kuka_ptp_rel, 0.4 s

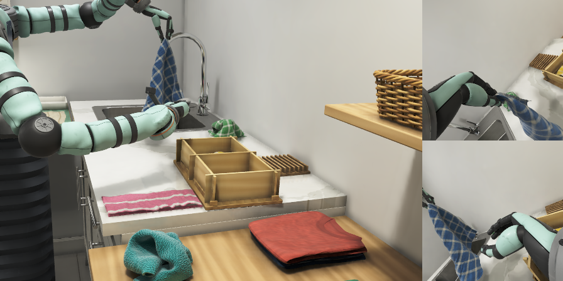R joints 22 45 -21 89 143 -44 15, 508 -173 178, -8 99 -6, 100 9 4, 24, tips 13 21 105, 18 58 105, 4 58 105. L joints 91 36 -54 96 89 -111 103, 535 11 355, 15 -3 -99, -98 9 -16, 0, tips 12 -34 106, 17 -44 106, 4 -42 105. Torso joints 360. Base. Camera 167 -1450 443, 33 90 -27, 94 -34 3

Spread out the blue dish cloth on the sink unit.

R: PTP_REL {A1 -1.06, A2 0.15, A3 0.01, A4 0.89, A5 -0.50, A6 2.51, A7 1.18}
L: PTP_REL {A1 0.66, A2 -0.31, A3 -0.53, A4 -0.11, A5 -0.52, A6 -0.74, A7 0.47}
